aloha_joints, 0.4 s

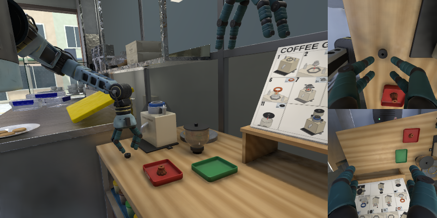R joints 98 12 -74 57 -93 109 136, 564 -78 389, 0 0 -100, 0 100 0, 112, tips 19 -66 131, 19 66 131, -19 66 131, -19 -66 131. L joints 39 77 -72 116 -111 63 50, 358 315 52, 1 -8 -100, 99 16 0, 34, tips 19 25 131, 19 -25 131, -19 -25 131, -19 25 131. Torso joints 738. Base. Camera 256 -387 324, 35 92 -18, 93 -36 -6
[0.682, 1.348, -1.256, 2.023, -1.944, 1.097, 0.868, 0.30, 0.019, 0.025, 0.131, 0.019, -0.025, 0.131, -0.019, -0.025, 0.131, -0.019, 0.025, 0.131, 1.716, 0.205, -1.297, 0.990, -1.619, 1.902, 2.367, 1.00, 0.019, -0.066, 0.131, 0.019, 0.066, 0.131, -0.019, 0.066, 0.131, -0.019, -0.066, 0.131, 0.738, 0.000, 0.000, 0.000]

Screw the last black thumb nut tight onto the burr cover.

[0.653, 1.301, -1.277, 1.960, -1.981, 1.055, 0.862, 0.31, 0.019, 0.025, 0.131, 0.019, -0.025, 0.130, -0.019, -0.025, 0.131, -0.019, 0.026, 0.131, 1.716, 0.204, -1.297, 0.988, -1.619, 1.902, 2.366, 1.00, 0.019, -0.066, 0.131, 0.019, 0.066, 0.131, -0.019, 0.066, 0.131, -0.019, -0.066, 0.131, 0.738, 0.000, 0.000, 0.000]
